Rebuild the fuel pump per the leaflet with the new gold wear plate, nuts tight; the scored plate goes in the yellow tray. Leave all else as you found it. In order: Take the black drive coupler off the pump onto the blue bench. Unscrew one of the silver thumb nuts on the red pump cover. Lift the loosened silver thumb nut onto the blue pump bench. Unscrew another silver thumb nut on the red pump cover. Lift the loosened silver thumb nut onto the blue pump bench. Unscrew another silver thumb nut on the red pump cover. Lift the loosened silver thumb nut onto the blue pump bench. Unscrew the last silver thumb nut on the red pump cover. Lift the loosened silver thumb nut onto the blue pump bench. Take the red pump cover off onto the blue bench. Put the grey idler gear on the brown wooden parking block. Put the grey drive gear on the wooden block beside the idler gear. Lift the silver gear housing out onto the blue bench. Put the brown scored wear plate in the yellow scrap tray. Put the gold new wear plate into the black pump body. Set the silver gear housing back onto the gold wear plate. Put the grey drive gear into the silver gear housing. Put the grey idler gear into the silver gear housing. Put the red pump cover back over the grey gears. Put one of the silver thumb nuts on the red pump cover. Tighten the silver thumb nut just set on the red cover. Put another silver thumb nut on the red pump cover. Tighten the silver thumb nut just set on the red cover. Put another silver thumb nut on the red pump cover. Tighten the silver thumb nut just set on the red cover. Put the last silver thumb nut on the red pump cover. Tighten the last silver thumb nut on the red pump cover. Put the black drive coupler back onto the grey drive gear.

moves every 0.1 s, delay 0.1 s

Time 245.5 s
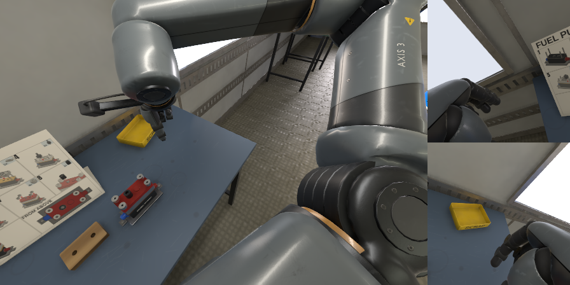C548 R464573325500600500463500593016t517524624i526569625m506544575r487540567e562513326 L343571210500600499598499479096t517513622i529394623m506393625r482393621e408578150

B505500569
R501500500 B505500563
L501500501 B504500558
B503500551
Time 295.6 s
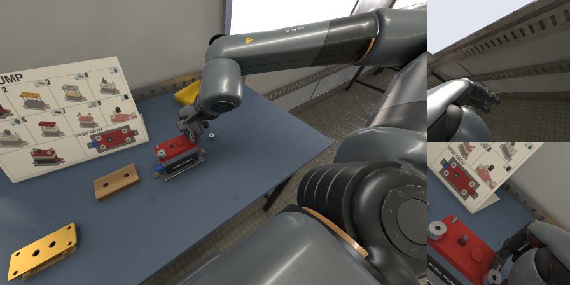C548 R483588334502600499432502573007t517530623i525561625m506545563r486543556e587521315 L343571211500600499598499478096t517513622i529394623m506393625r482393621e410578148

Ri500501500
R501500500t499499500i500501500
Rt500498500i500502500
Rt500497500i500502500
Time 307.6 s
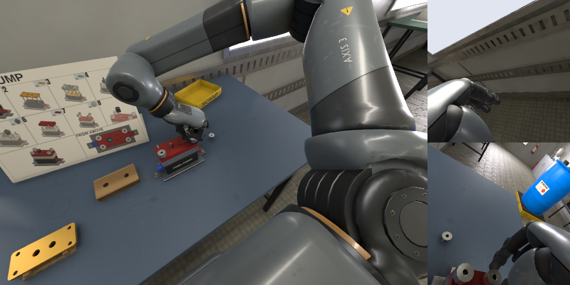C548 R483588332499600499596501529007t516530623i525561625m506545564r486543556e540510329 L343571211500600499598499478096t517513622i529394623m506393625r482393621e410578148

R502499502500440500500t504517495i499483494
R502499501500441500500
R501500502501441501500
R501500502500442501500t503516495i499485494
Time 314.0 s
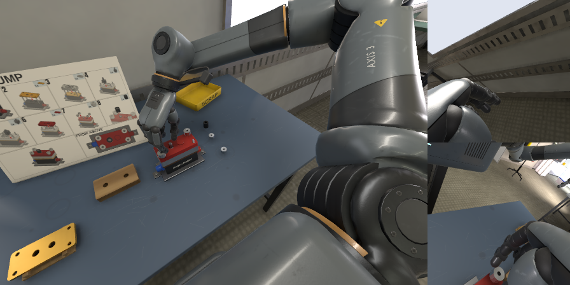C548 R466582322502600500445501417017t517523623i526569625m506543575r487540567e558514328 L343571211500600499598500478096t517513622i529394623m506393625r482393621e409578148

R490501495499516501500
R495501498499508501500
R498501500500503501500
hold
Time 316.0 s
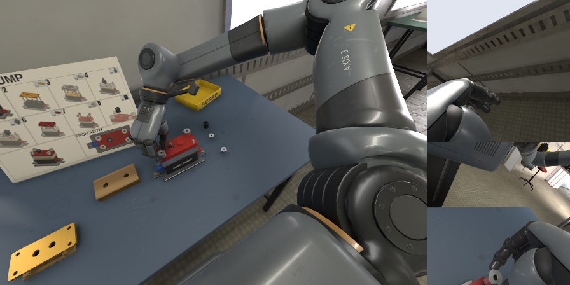C548 R461589319500600501472501404005t515531623i525561625m506544571r487541563e549517332 L343571211500600499598500478096t517513622i529394623m506393625r482393621e410578148

R500499498500441500500t505521493i498478491m500500497r500500497e450502500
R500499498500440499500t506519494i498480492m500500497r500500497
R501499498501440499500t506517495i499482493m500500497
R501499498501441500500t506515496i499484494m500500497r500501497e467494489
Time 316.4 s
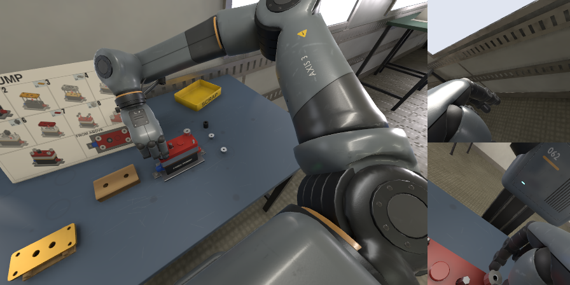C548 R461589319500600500557500418005t515530623i525561625m506544568r487541560e529518332 L343571211500600499598500478096t517513622i529394623m506393625r482393621e410578148

R502499499501441500500t504513496i499486495m500500497
R502499499501441499500t503511497i499488496m500501498e482486487
R502500500501441499500t503511497i499489496m500501498r500501499e488476483
R503500500501441500500
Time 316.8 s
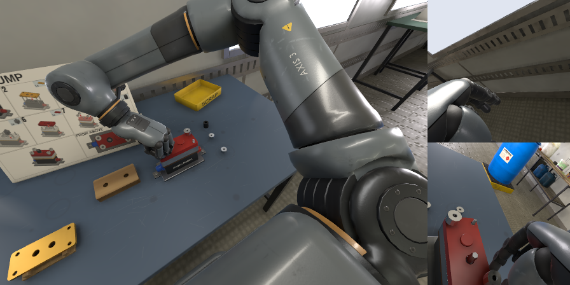C548 R462588318500600499600500492007t516529623i525561625m506544564r487542557e518515328 L343571211500600499598500478096t517513622i529394623m506393625r482393621e410578148

R503499501501440500500t503513496i499487495r500501499e509479489
R502499502501441500500t502515496i499485495
R502500502500441500500t502517495i499484494
R502500502500440500500t502519494i498482493e536488501
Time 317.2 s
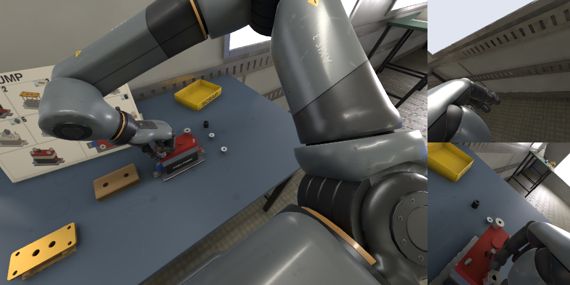C548 R463588319500600499570501572007t517529623i525561625m506545563r486543556e521506324 L343571211500600499598499478096t517513622i529394623m506393625r482393621e410578148

R502500502500440501500
R501500502500441501500t503517495i499483494
R501500502500441501500i499484494
R501500501500440501500
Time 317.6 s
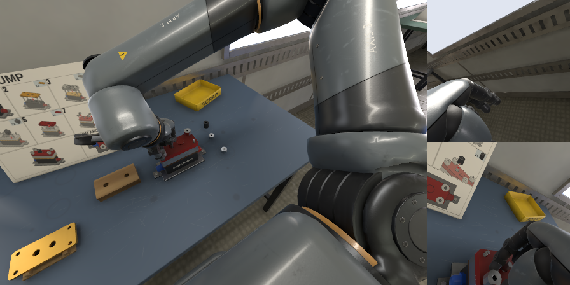C548 R463588320501600499488501599007t516529623i525560625m506545563r486543556e539504325 L343571211500600499598499478096t517513622i529394623m506393625r482393621e410578148

R500500501500441501500t503515496i499486495
R500500500500446501500t503514496
R501500500500455501500t502510497i499490496
R501500501500473501500t501503499i500496499
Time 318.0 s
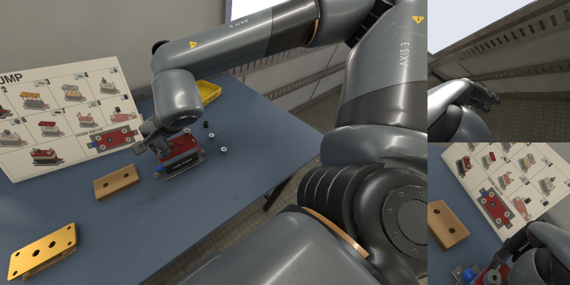C548 R462588320501600500419501559007t517530623i525561625m506545563r486543556e563513326 L343571211500600499598499478096t517513622i529394623m506393625r482393621e410578148

R501500501499490501500t500499500i500499500
Rt499498500i500500499
Rt499498500i500501499
Rt499497500i500501499
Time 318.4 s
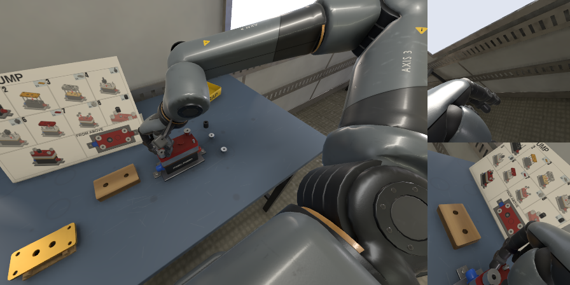C548 R462588321501600500411501545010t517528623i525563625m506545563r486543556e569517326 L343571211500600499598500478096t517513622i529394623m506393625r482393621e410578148

Rt500495500i501506500m500500502r500499502
Rt500497500m500500506r500499505
R500498499500504500500r500498508
R501494499500520500500i500501500m500500506e488486498
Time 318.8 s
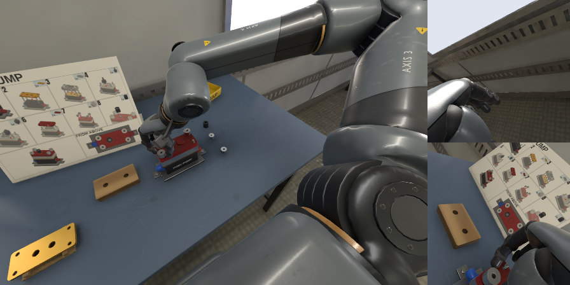C548 R462588321500600499411501546016t516524623i525569625m506544567r487542559e569517325 L343571211500600499598500478096t517513622i529394623m506393625r482393621e410578148

R501490499500538500500m500500505r500499505e474476498
R501491498501551500500m500499505r500500503e457473499
R500495498501557499500e443475500
R500498499501560499500e435479498
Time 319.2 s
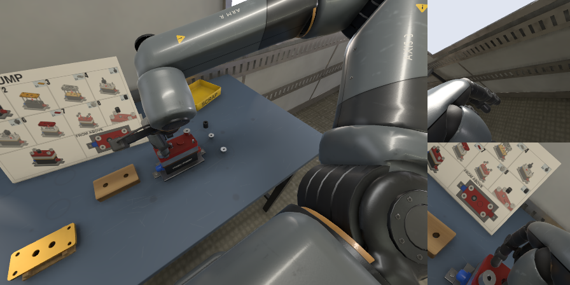C548 R463585320500600499451501587016t516524623i526569625m506544573r487540566e559509325 L343571211500600499598500478096t517513622i529394623m506393625r482393621e409578148

R501499499501560499500m500500501r500500501
R501500498501560499500
R501500497501560499500e448500495
R500500498501560499500
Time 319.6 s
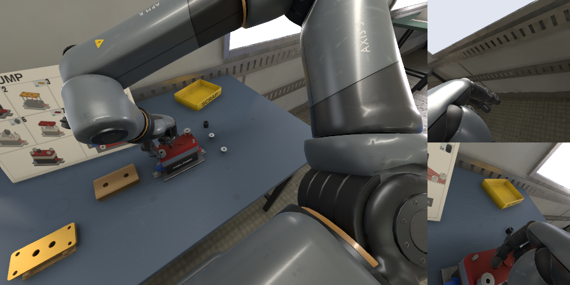C548 R463585319499600499538501593016t516524623i526569625m506544575r487540567e534503324 L343571211500600499598500478096t517513622i529394623m506393625r482393621e410578148

R499500498500560499500e467509498
R499501498500559500500e474505495
R498500499500559500500e483505498
R498500499500559500500
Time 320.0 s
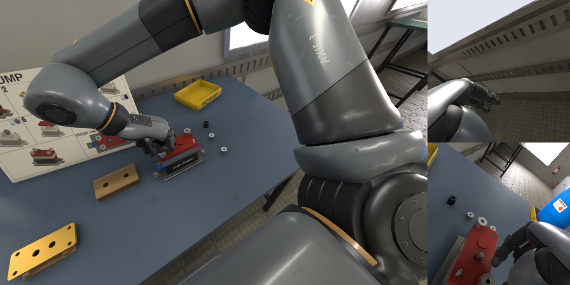C548 R463585318499600501596500529016t516524623i526569625m506544575r487540567e519505322 L343571211500600499598500478096t517513622i529394623m506393625r482393621e410578148

R498501500499559500500
R499501501499559500500e511511511
R499500501500559500500
R498500501500559501500
